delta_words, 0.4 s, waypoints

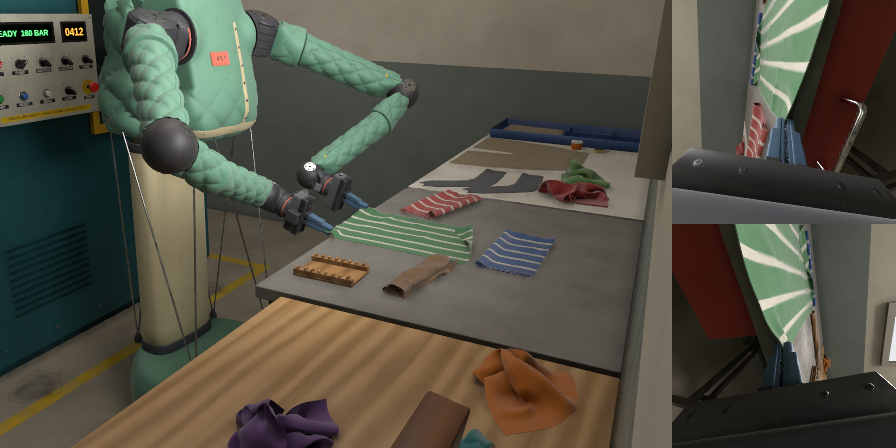R -13 579 1662, 84 34 -42, 30 -94 -15, 2. L 95 578 1875, 81 34 -48, -29 94 18, 2. Base. Camera 1393, 1 32 95, 100 -2 0

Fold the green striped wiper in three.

R left 5 up 29 away 2 tipaway 3 tipleft 5 close 2 L left 7 up 29 away 3 tipaway 2 ccw 4 tipleft 5 open 1 B500500500
